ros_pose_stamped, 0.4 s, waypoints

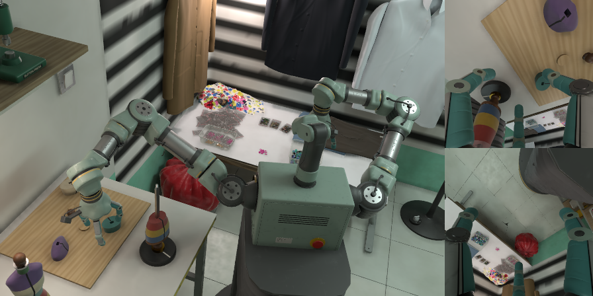R 380 -95 169, 0 0 -100, 0 100 0, 142, tips 0 -82 147, 71 41 147, -71 41 147. L -74 601 131, 10 -8 -99, 31 95 -5, 89, tips 0 53 146, 46 -26 146, -45 -26 147. Base. Camera -988 294 1191, 79 -3 -62, 3 -100 8
right_pose: {position: {x: 0.3804, y: -0.0946, z: 0.1695}, orientation: {x: 0.000, y: -1.000, z: 0.001, w: 0.001}}
right_gripper: {position: 0.1421}
right_thumb: {thumb_x: 0.0000, thumb_y: -0.0818, thumb_z: 0.1467}
right_index: {index_x: 0.0707, index_y: 0.0408, index_z: 0.1467}
right_middle: {middle_x: -0.0707, middle_y: 0.0408, middle_z: 0.1467}
left_pose: {position: {x: -0.0738, y: 0.6012, z: 0.1311}, orientation: {x: 0.157, y: 0.985, z: -0.032, w: 0.058}}
left_gripper: {position: 0.0890}
left_thumb: {thumb_x: 0.0000, thumb_y: 0.0526, thumb_z: 0.1464}
left_index: {index_x: 0.0455, index_y: -0.0262, index_z: 0.1462}
left_middle: {middle_x: -0.0455, middle_y: -0.0262, middle_z: 0.1467}
base: {forward: 0.0000, left: 0.0000, turn_left: 0.000}

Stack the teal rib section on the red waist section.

right_pose: {position: {x: 0.3803, y: -0.0945, z: 0.1695}, orientation: {x: 0.000, y: -1.000, z: 0.000, w: 0.000}}
left_pose: {position: {x: 0.0132, y: 0.5897, z: 0.0931}, orientation: {x: -0.099, y: 0.995, z: -0.002, w: 0.000}}
left_gripper: {position: 0.0894}
left_thumb: {thumb_x: 0.0000, thumb_y: 0.0527, thumb_z: 0.1464}
left_index: {index_x: 0.0459, index_y: -0.0263, index_z: 0.1462}
left_middle: {middle_x: -0.0453, middle_y: -0.0267, middle_z: 0.1467}
